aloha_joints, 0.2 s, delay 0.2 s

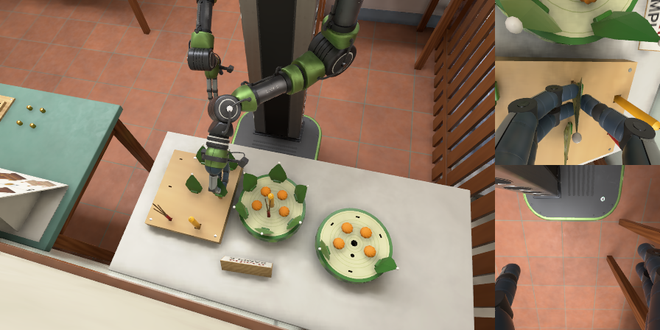R joints -6 -49 110 0 -102 1, 33 -226 742, -1 0 -100, 100 10 -1, 126, tips 0 -75 146, 12 74 147, -12 74 147. L joints -44 0 98 -48 -55 -124, 503 -47 891, 38 0 -93, 93 -2 37, 0, tips 0 10 144, 12 -6 146, -12 -8 146. Torso joints 697. Base. Camera 774 187 1713, -39 -19 -90, -25 96 -9
[-0.772, 0.000, 1.704, -0.837, -0.962, -2.163, 0.00, 0.000, 0.010, 0.144, 0.012, -0.006, 0.146, -0.012, -0.008, 0.146, -0.111, -0.848, 1.917, 0.008, -1.776, 0.011, 1.00, 0.000, -0.075, 0.146, 0.012, 0.074, 0.147, -0.012, 0.074, 0.147, 0.697, 0.000, 0.000, 0.000]

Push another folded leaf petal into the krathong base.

[-0.772, 0.003, 1.747, -0.816, -0.994, -2.204, 0.00, 0.000, -0.014, 0.130, 0.012, 0.014, 0.135, -0.012, 0.012, 0.135, -0.110, -0.848, 1.917, 0.008, -1.776, 0.011, 1.00, 0.000, -0.075, 0.146, 0.012, 0.074, 0.147, -0.012, 0.074, 0.147, 0.697, 0.000, 0.000, 0.000]
